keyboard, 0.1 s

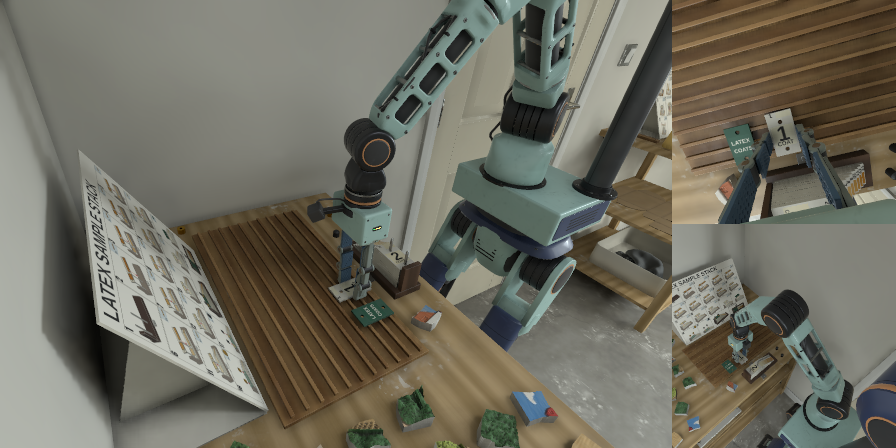R 66 496 561, 0 100 0, -53 0 85, 41. Base. Camera 533, 4 55 84, 100 -7 0

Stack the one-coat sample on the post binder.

> r4 x9
